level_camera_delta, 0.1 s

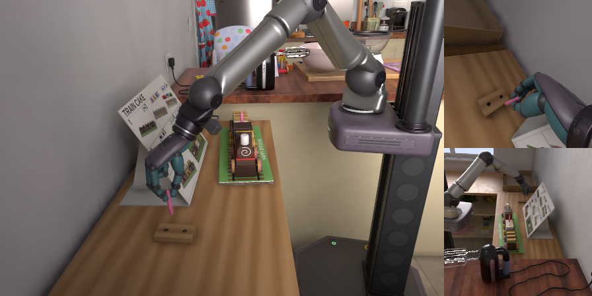R -138 396 657, 1 100 -1, -91 1 -42, 3, tips 15 38 124, 24 57 125, 7 53 125, -9 40 63, -21 39 57. Base. Camera 494, -2 40 92, 100 4 0

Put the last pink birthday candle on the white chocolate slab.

R522474558499504496497t500502499i499499500m500499500r500500500l500500500 B500500500
